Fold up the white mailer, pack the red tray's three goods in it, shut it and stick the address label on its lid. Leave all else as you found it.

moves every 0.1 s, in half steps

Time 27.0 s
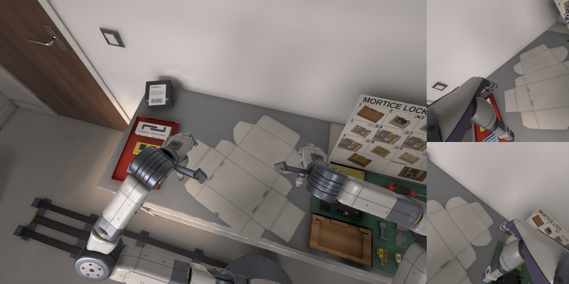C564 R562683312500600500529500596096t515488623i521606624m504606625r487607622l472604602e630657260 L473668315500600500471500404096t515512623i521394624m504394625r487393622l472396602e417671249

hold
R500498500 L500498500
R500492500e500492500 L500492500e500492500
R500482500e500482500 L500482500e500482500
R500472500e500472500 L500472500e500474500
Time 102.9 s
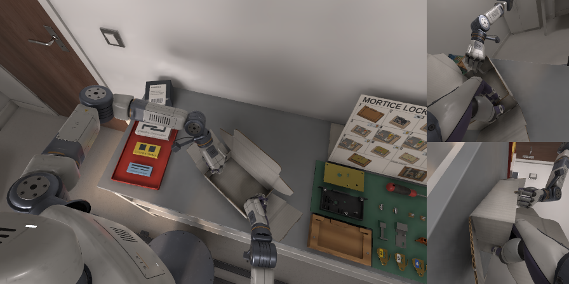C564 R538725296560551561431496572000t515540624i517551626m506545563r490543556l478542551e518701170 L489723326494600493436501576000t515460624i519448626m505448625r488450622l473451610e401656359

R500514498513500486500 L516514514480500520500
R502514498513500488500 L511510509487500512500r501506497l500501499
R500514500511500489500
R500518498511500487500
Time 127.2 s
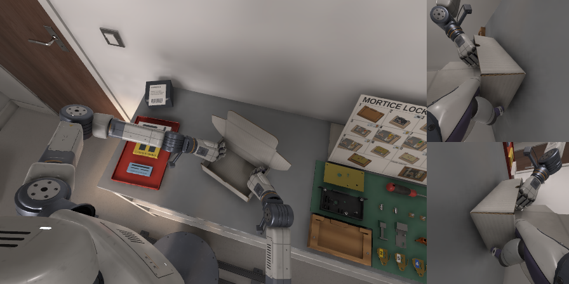C564 R540728317540573555419501558004t518539623i521557624m504558624r487558621l473560608e534704197 L495729350540573555419500559004t514462623i520444624m505443623r488443621l473442609e380666348

Rt501528486 B518452558
R502502500 B518445565
B517441570
B514439571
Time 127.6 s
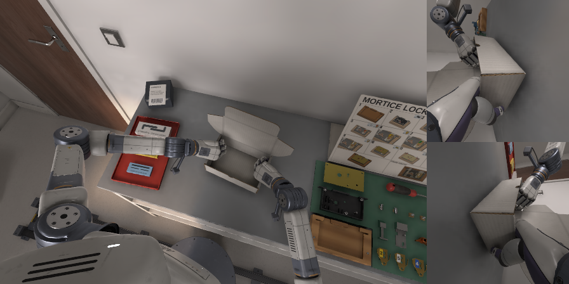C564 R544728329528573562409500541004t517539623i521557624m504558624r487558621l473560608e561704210 L494729351528573562409500541004t514462623i520444624m505443623r488443621l473442609e381666328

B510440568
B507444564
B503452555
B500462544
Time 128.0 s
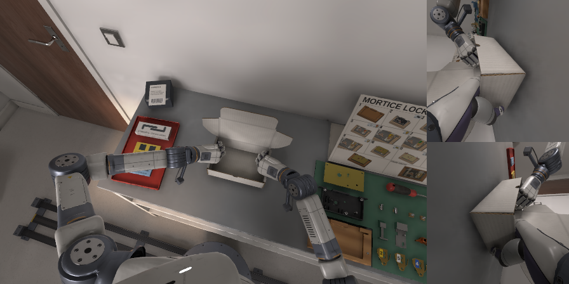C564 R545729335516573566403500523004t517539623i521557624m504558624r487558621l473560608e584704223 L492729348516573566403500524004t514462623i520444624m505443623r488443621l473442609e385666304

B499473532
B499485518
Lt503472487i500512495
hold
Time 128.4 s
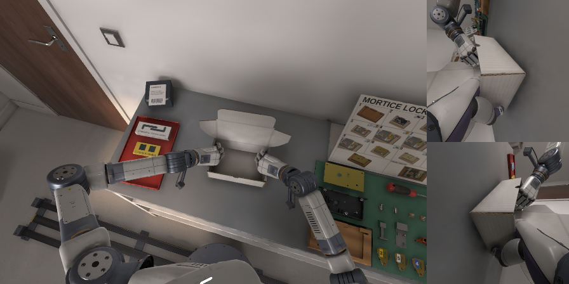C564 R545729336513573567402500519004t517539623i521557624m504558624r487558621l473560608e591704227 L490729347513573567402500519004t514462623i520444623m505443623r488443621l473442609e387666295

hold
hold
hold
hold
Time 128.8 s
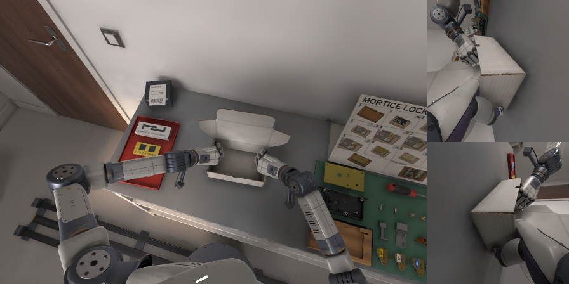C564 R544729336513573567402500519004t517539623i521557624m504558624r487558621l473560608e590704227 L490729347513573567402500520004t514462623i520444623m505443623r488443621l473442609e387666296

hold
hold
R500506500 L500506500500500500500
R500512500 L500512500
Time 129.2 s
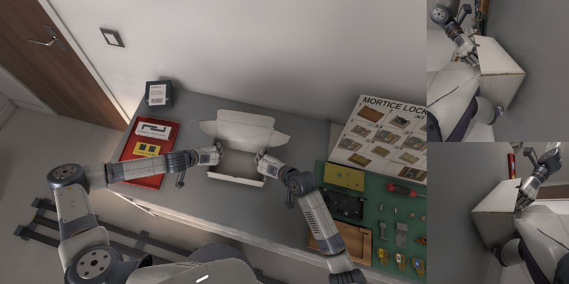C564 R544729336513573567402500519004t517539623i521557624m504558624r487558621l473560608e591704226 L490730347513573567402500520004t514462623i520444624m505443623r488443621l473442609e387666296

R500514500 L500514498
R500512500t500521491i499490496m501495498 L500514500t502478491i500509496m500504498r500503499
R500508500t500507498i500497499m500498500r500499500 Lt501492498i500503499m500502500r500501500
Rt500499500i500501500m500501500r500501500l500501500 Lt500501500i500499500m500499500r500499500l500499500
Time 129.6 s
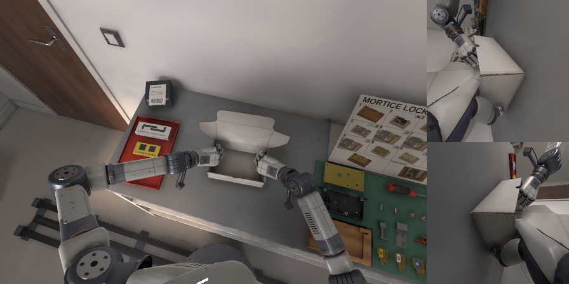C564 R544731336513573567402500519005t517538623i521558624m504558624r487558621l473560608e590704226 L490731346514573567402500520005t514463624i519443624m505443624r488443621l473442609e387667295

Rt500497500i500503500m500503500r500503500l500504500 Lt500503500i500497500m500497500r500497500l500496500
Rt501496500i500505500m500505500r500505500l500506500 Lt501504499i500495500m500495500r500495500l500494500
Rt500491501i500509501m500507501r500507500l500507500 Lt501509500i501491501m500492501r500491500l500490500
Rt499492501i500505501r500506501l500505501 Li501494501r500493500
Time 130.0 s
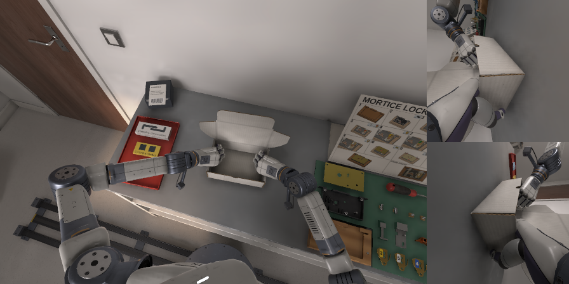C564 R544731336513573567402500519019t517531624i521565624m504564625r487564621l473567608e590704226 L490731346513573567402500520019t514470623i520436624m505436624r488435621l473433609e387667295

Rt498494501l500503501 Lt501505501i501497501m499496501
R500500500i500500501 L498500500500500500500i501499501
R498478496490502501500m500501500r500501500l500501500 L496476496490500503500
R493454491480502502500t499498500i500503500m500503500r500503500l500503500 L495446493480502504500t500502500i500497500m500497500r500498500l500498500
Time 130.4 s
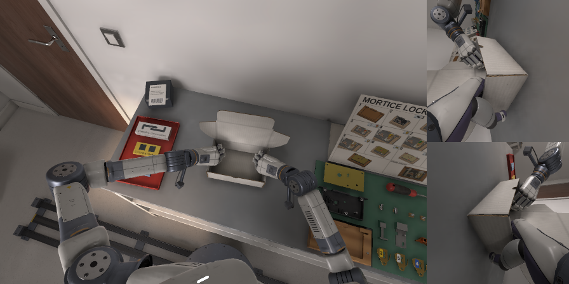C564 R544728335513577563402500520025t515527624i521566625m504566625r487567622l473569609e590704227 L490728346513577563402500520025t515473624i521434625m504433625r488433621l473431609e387665297

R494428487474502505500 L495420489472502505500
R496418482469502508500t500497500i500504500m500504500r500504500l500503500 L492412483464498506500t500504500i500495500m500496500r500495500l500496500
R504422479467508510500r500502500e508480549 L476420485460488505500
R512436479469518510500t500496500i500503500m500503500r500503500l500503500 L460436488458476503500t500505500i500495500m500495500r500495500l500495500
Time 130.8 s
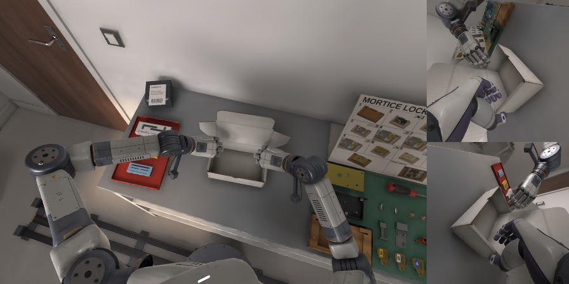C564 R544712330510589544403499524032t515524624i521570625m504571625r487571622l473573609e593700237 L486711342507591541401501514033t515477624i521429625m504429625r488428621l473427609e385646302

R522456477473530513500t500497500 L443456491456464499500
R529472476476542515500t500496500i500503500m500503500r500503500l500504500 L431468494455456497500t500506500i500495500m500495500r500495500l500495500
R535478476476546515500 L423474499459452497500
R537480476476546517500t500497500i500504500m500504500r500503500l500503500 L422476505462450498500t500506500i500495500m500495500r500495500l500495500
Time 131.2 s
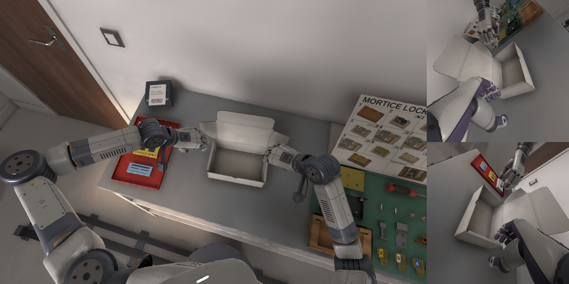C564 R550706324509597523415496552039t515520624i521573625m504574625r487574622l473577609e594699238 L470705340501599512402503481045t515483624i521423625m504423625r488423621l473421609e376641295

R539482475476548517500 L416484522470448497500
R539482475478548515500t500496500i500504500m500503500r500504500l500503500e499506488 L412492540482446498500t500505500i500495500m500495500r500495500l500495500
R537482476478546515500t500497500 L408500555492444499500
R535482476478542515500 L407504563498442500500t500505500i500495500m500495500r500495500l500495500e476486469
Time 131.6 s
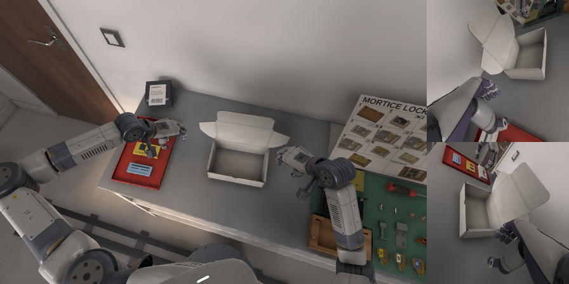C564 R558702318502600504439498579046t515516624i521578625m504577625r487578622l473580609e594700235 L451703348501600500418500443055t515488624i521418625m504418625r488417621l473415609e369638286

R522488485485526508500 L405506567500442500500
R507496495494510503500 L405504569500442500500t500505500i500495500m500495500r500495500l500496500
L405506569500442502500
L405506567500442502500t501504500i500496500m500496500r500496500l500497499
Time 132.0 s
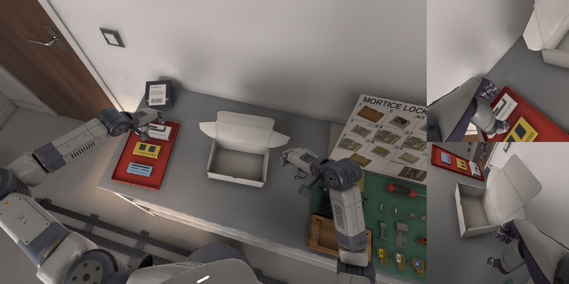C564 R560701316500600500445500584046t515516624i521578625m504577625r487578622l473580609e594700234 L431704363500600500450500413066t515493624i521413625m504413625r488412621l473411609e366637282

L405506567500442502500t501504500i500496500m500496500r500496500l500496499
L411504565500446500500
L446502540502466500500t500502500
L482502514
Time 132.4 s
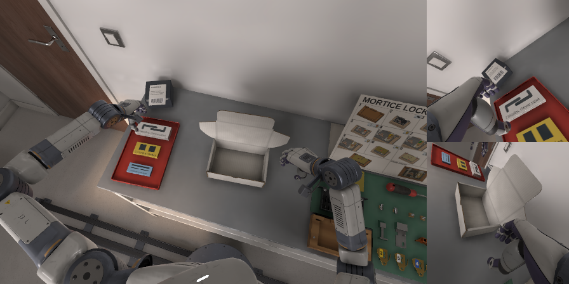C564 R560701317500600500445500584047t515516624i521578625m504577625r487578622l473580609e594700234 L416705374501600500480500402072t515497624i521409625m504409625r488409621l473407608e366638282

R502500500
hold
hold
hold
L502500498
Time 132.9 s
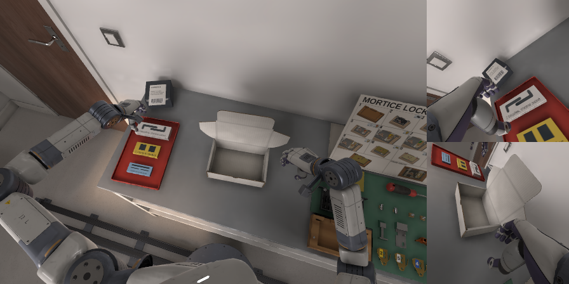C564 R560701317500600500445500584047t515516624i521578625m504577625r487578622l473580609e594700234 L416705374501600500480500402073t515497624i521409625m504409625r488409621l473407608e366638282

R500500498 L502498496
hold
hold
hold
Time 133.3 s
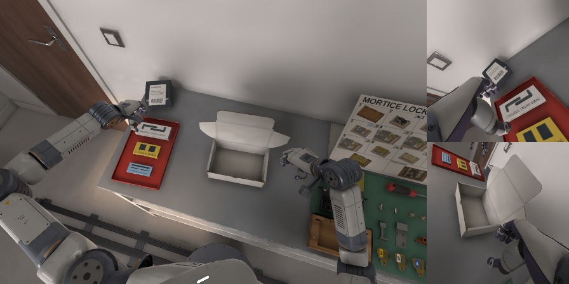C564 R560701316500600500445500584047t515516624i521578625m504577625r487578622l473580609e594700234 L416705373501600500480500402073t515497624i521409625m504409625r488409621l473407608e366638282

L513530505t500501500i500499500m500499500r500499500l500499500
L527562509500502500500t500503500i500497500m500497500r500497500l500498499e522512532
L534576512e529518539
L530566513500502502500e526522531
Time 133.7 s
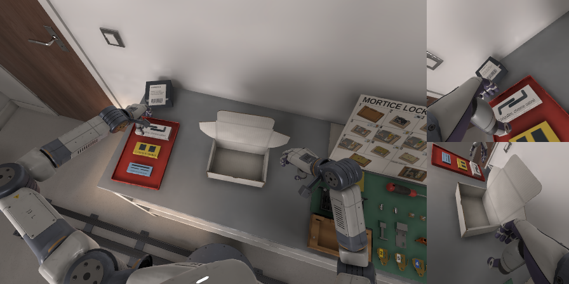C564 R560701316500600500445500584047t515516624i521578625m504577625r487578622l473580609e595700234 L420715375501600500479500402077t515499624i521407625m504407625r488406622l473408608e369640287

L519544506l499497499e516522516
Le504508504
hold
hold
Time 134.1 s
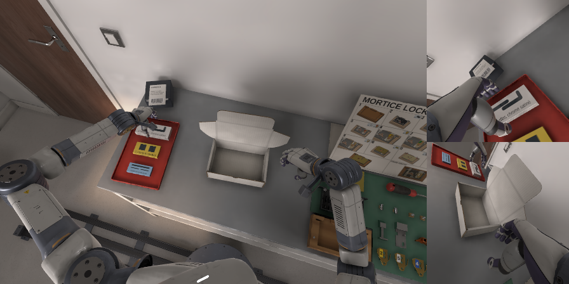C564 R560701316500600500445500584047t515516624i521578625m504577625r487578622l473580609e594700234 L423721376500600500478500402078t515500624i521406625m504406625r488406621l473405607e372643289

L500500500
hold
L500516500t500498500i500502500m500502500r500502500l500501501
L500544500
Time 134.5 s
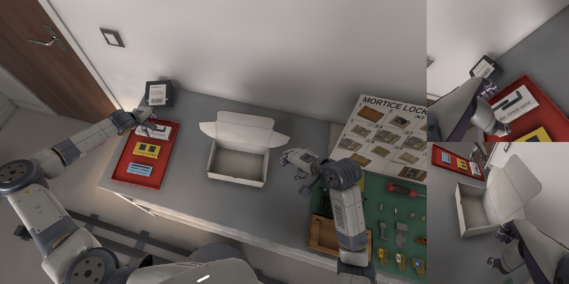C564 R560701316500600500445500584047t515516624i521578625m504577625r487578622l473580609e594700234 L423722376500600500478500402078t515500624i521407625m504407625r488406621l472405607e372643290

L500558500t500496500m500501500r500503500l500502501
L500552500t500491500i500504500m500502500
L500534500t500499500i500501500
L500514500
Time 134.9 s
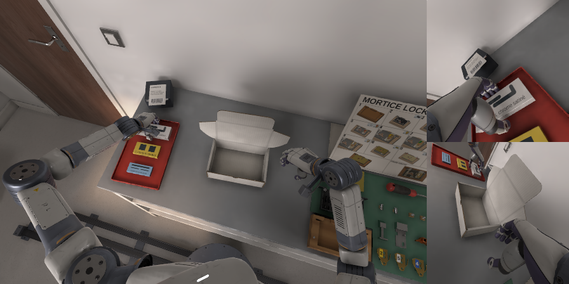C564 R560701316500600500445500584047t515516624i521578625m504577625r487578622l473580609e594700234 L423732376500600500478500402068t515493624i521410625m504409625r488409621l473407608e374647291

Li500499500
hold
Lt500494500i500505500m500505500r500505500l500505501
hold
